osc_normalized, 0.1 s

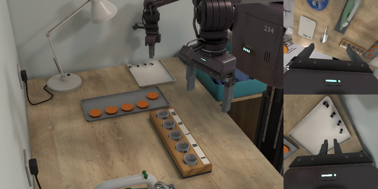R 59 -691 887, 0 1 -100, -76 -65 -1, 19. L 557 178 1269, 0 0 -100, 0 -100 0, 110. Base. Camera 1148 722 1774, -49 -68 -53, -81 59 -1

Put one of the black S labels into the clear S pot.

[-0.054, -0.072, -0.052, -0.005, -0.001, -0.105, 0.66, 0.000, 0.000, 0.000, 0.000, 0.000, 0.000, -1.00, 0.000, 0.000, 0.000]
